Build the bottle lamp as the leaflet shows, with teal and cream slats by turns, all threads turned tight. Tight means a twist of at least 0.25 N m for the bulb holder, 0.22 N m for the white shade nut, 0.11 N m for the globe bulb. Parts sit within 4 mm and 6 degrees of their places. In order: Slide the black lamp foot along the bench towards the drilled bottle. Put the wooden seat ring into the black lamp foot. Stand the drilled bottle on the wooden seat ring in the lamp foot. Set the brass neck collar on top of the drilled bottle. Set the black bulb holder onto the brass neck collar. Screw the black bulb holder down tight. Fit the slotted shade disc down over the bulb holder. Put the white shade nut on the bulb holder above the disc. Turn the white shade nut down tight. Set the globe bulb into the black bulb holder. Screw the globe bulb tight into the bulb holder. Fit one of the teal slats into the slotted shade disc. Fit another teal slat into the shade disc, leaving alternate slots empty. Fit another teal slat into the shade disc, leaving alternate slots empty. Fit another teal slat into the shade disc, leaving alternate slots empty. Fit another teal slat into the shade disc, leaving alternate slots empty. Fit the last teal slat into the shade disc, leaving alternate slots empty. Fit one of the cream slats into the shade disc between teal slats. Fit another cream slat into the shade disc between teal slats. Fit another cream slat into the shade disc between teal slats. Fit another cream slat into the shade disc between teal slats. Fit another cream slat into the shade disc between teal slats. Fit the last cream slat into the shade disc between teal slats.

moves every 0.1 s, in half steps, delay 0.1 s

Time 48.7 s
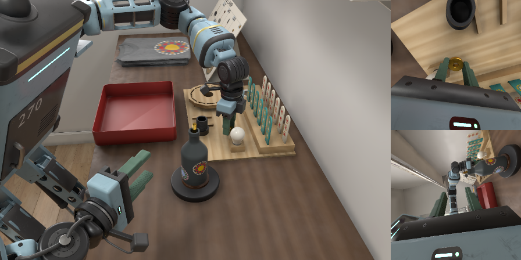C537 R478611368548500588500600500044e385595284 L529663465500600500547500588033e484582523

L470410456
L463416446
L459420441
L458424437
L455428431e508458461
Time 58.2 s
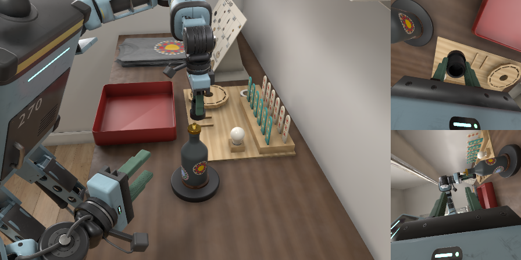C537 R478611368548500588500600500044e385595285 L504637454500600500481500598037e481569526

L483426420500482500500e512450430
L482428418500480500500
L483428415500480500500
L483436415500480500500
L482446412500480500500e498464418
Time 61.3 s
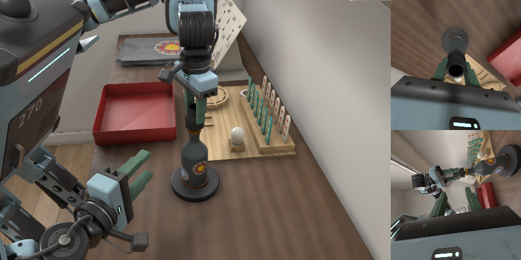C537 R478611368548500588500600500044e385595284 L502617414500600500447500585037e486557489

hold
L500502500500544500500
L502502499500588500500e504514501
L502502499500606500500
L500502500500606500500e504516501
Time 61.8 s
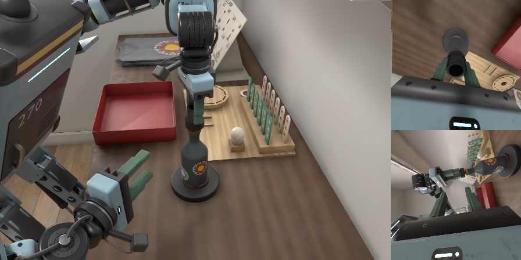C537 R478611368548500588500600500044e385595284 L502617414500600500476500597037e487558489

L500502500498606501500
L500502500498608501500e504514501
L500502500498606501500
L502502499498600501500e503512503
L502502501498564501500
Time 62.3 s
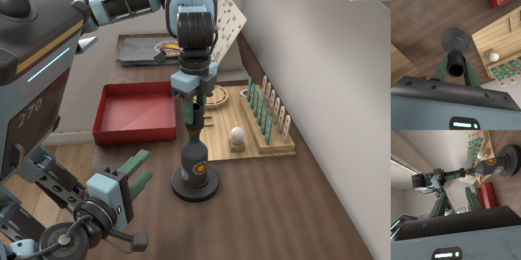C537 R478611368548500588500600500044e385595284 L502617414500600501575500566037e488563489

hold
hold
L502502501498500501500
hold
L500500500500500500500
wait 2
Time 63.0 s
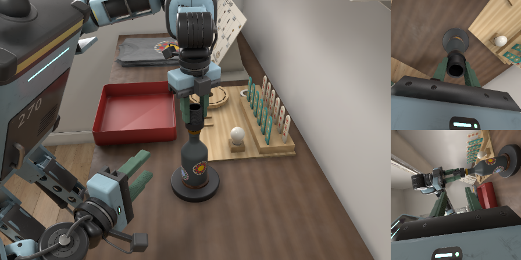C537 R478611368548500588500600500044e385595285 L502617414500600501586499551037e488563489

hold
L501500502500498500510
hold
L500500500500500500500
hold
L499500498500498500500
L500500500498464501500
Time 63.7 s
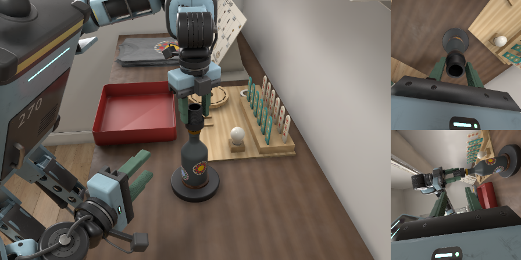C537 R478611368548500588500600500044e385595285 L502617414500600501586499551047e488563489

L500502500498422501500e499494502
L501502502501400502500
L500500500502394501500e495482497
L500498500502392499500
L500500500502394499500e494480500
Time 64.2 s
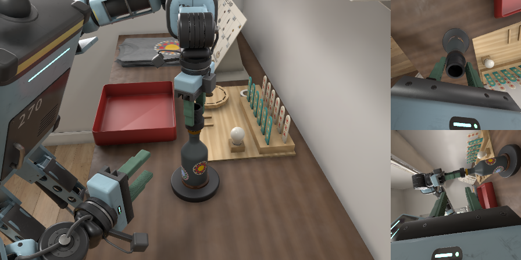C537 R478611368548500588500600500044e385594285 L502617414500600500526500597047e487560490

L500502500500394500500
L500498500500394500500e494480500
L500498500502394499500
L500500500502394499500
L500502500500394500500e494482493
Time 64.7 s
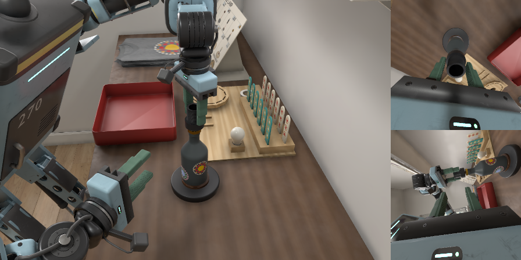C537 R478611368548500588500600500044e385595284 L502617414500600500441500581047e486556489

L500500500500392500500
L500500500502394499500e492480494
L500500500502394501500e490476492
L500500500501394502500
L500500500500394500500e490476492
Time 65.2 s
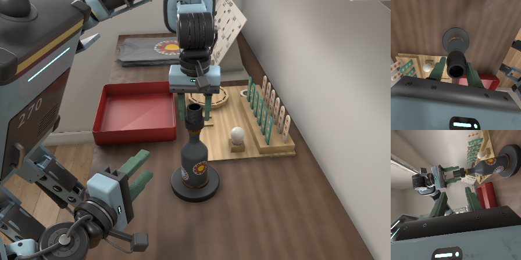C537 R478611368548500588500600500044e385595284 L502618414500600500401500485047e484550488

L500500500502394499500
L500500500502394499500
L500502500500394500500e487476491
L500500500500392500500
L498498501502394499500e484472488
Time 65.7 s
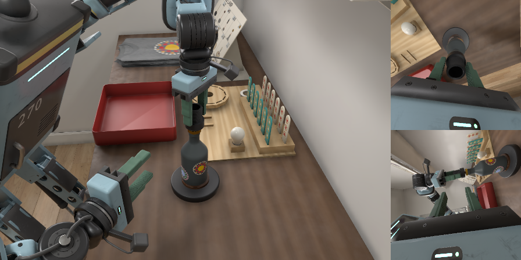C537 R478611368548500588500600500044e385595284 L502618414500600500450500413047e481545486

L500500500502394499500
L500500500500396500500e482472486
L500500500500398500500
L500498500502428499500
L500500500500470500500
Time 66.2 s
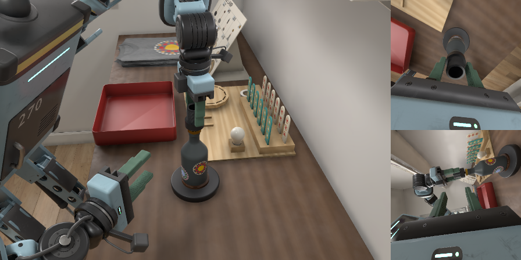C537 R478611368548500588500600500044e385595284 L502618414500600500544500410047e477538482

Le503504505
hold
hold
L500500500500500500482
hold
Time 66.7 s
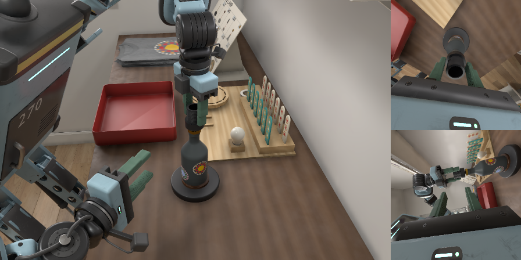C537 R478611368548500588500600500044e385595285 L502618414500600500555500417047e477537482

hold
hold
L500500500500502500500
L500500500500532500491e518526512
L500500500500574500500
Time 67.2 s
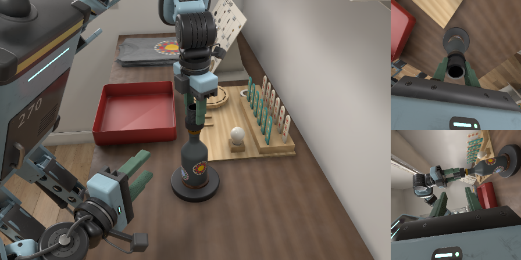C537 R478611368548500588500600500044e385595285 L502618414500600500553500415037e477537482

L500500500500600500500
L500500500498608501500e518530512
L500500500498608501500
L500500500498606501500e513524509
L500500500498606501500
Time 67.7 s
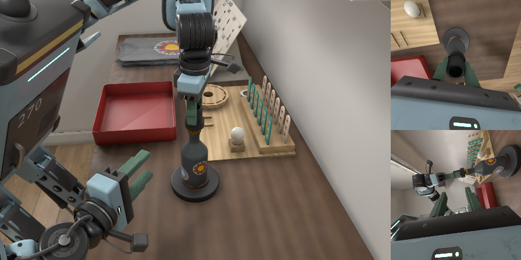C537 R478611368548500588500600500044e385595284 L502618414500600501455501411037e483548487

L500500500498608501500e511524510
L500500500498608501500
L500500500499606502500e508522508
L501500502497608503500
L501500502497608503500e508520508
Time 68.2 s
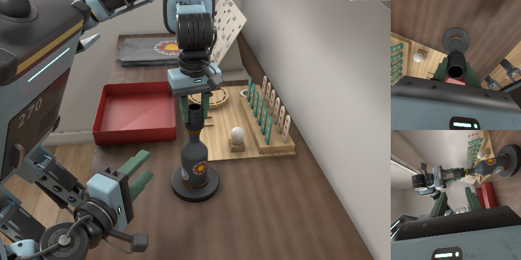C537 R478611368548500588500600500044e385595284 L502618414501600500401501490037e485554488

L501500502499606502500
L502500501499606502500e507518502
L502498501499608502500
L502498501499608502500
L502498501499606502500e505518503
